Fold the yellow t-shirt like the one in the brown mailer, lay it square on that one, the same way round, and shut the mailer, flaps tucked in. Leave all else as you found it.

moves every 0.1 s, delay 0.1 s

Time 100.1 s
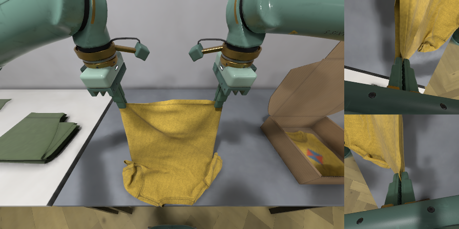C545 R534554315500600509499491600003e601508286 L464555314500600508501508400002e398521290 E500545

hold
R500499498 L500499499
L500499499
hold
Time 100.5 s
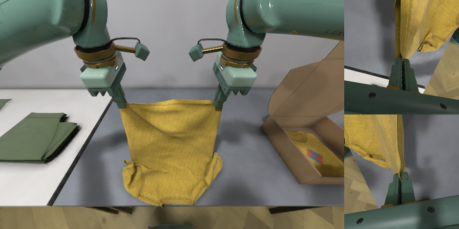C545 R534554315500600509499491600003e601508286 L464555314500600509501509400002e398521290 E500545

hold
hold
hold
hold
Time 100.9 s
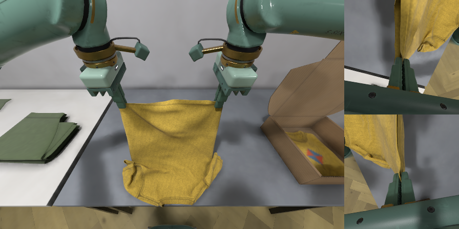C545 R534554315500600509499491600003e601508286 L464555314500600509501509400002e398521290 E500545

hold
hold
hold
hold
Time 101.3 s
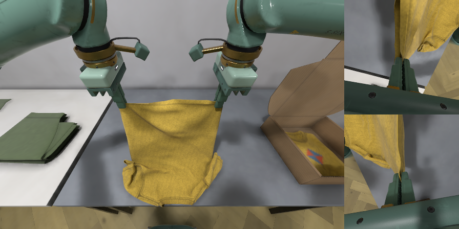C545 R534554315500600509499491600003e601508286 L464555314500600509501509400002e398521290 E500545

R500498499 L500498499
R500494499e499493498 L500495498e498490496
R500489499e498487496 L500489498e498479492
R500483498e498481494 L500482498e498472490
R500479498e498478493 L500478498501501499500e499470489
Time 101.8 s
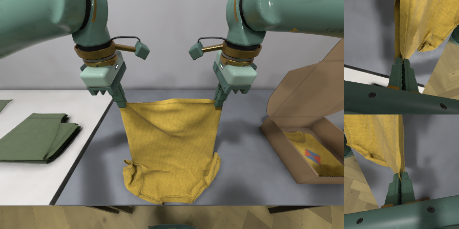C545 R534553317500600509499491600003e601508287 L464554316500600509501509400002e397518290 E500545

R500474499501500500500e497475492 L500474499e500468489
R500476499e497477494 L500476499e501472491
R500477499e497478494 L500477499e502473492
R500480499e498480495 L500480500e502476494
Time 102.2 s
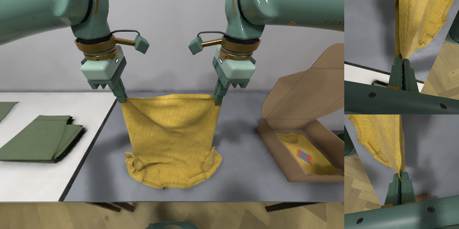C545 R534551320500600509499491600003e600506287 L464552319500600509500509400002e398514289 E500545

R501480499e498480496 L500480499e502476494
R500477500e498477495 L500477499e502474494
R500476500e497476495 L500476499e503473494
R500477499e497477495 L500477500e503474494
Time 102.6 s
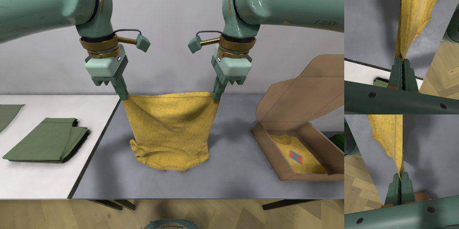C545 R534552324500600509499491600003e599506289 L464553323500600509500509400002e398513290 E500545

R500480499e498480496 L500479500e502477495
R500479500e498479496 L500479500e502477495
R500478500e497478496 L500478500e502476495
R500480499e498480497 L500480499e502477496
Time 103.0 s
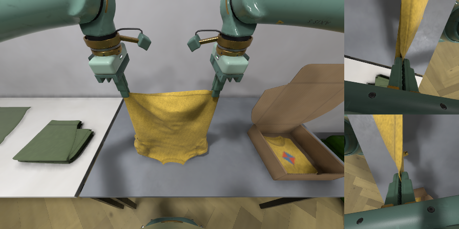C545 R534552327500600509499491600003e598506290 L464553326500600509501509400002e399512291 E500545

R500479499e498479497 L500479499e502476496
R500478500e498478497 L500478500e502475496
R500477500e497477497 L500477500e502475496
R500477500e497477497 L500477500e503475496
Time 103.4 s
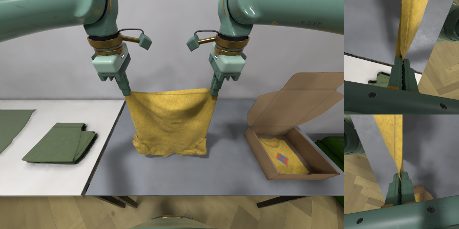C545 R534552329500600509499491600003e597507291 L464554329500600509500509400002e400512292 E500545

R500478500e498479497 L500478500e502476496
R500481500500500500500e498481498 L500480500e502478497
R500486500e499483499 L500485500500500500500e501481498
R500491500e499488500 L500491500e501486499
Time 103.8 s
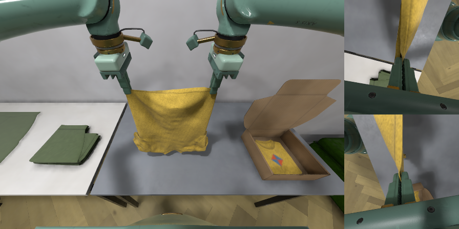C545 R534553331500600509499491600003e597506292 L464555331500600509500509400002e401510292 E500545

R500496500
hold
hold
hold
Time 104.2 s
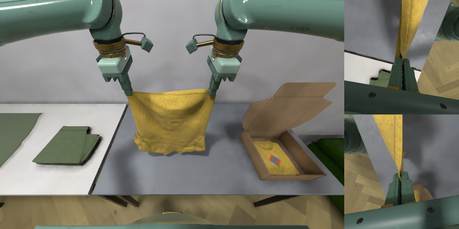C545 R534554332500600509499491600003e597507292 L464556331500600509501509400002e401510292 E500545

hold
hold
hold
hold
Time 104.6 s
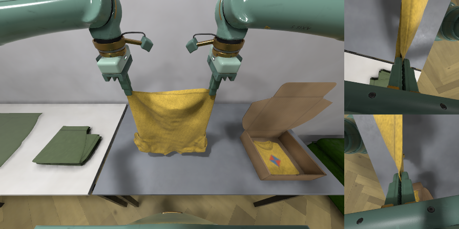C545 R534554332500600509499491600003e597507292 L464556331500600509501509400002e401510292 E500545

hold
hold
hold
hold
